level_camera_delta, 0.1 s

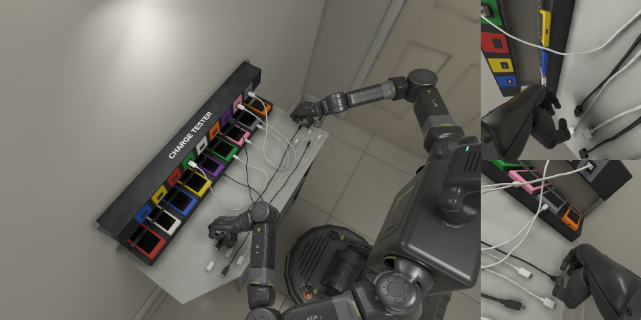R 248 1016 724, 0 100 0, -83 0 56, 5, tips 18 33 107, 18 62 108, 6 43 74, -10 40 66, -22 39 60. L -87 1005 220, -37 71 -60, 85 0 -53, 11, tips 17 -28 106, 17 -65 108, 7 -43 74, -10 -40 66, -22 -39 59. Base. Camera 1049, -1 88 48, 100 1 0

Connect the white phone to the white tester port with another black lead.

R500500500500500500501t500500500i500500500m500500500r500500500l500500500 L500500500500500500501t500500500i500500500m500500499r500500500l500499500 B500500500
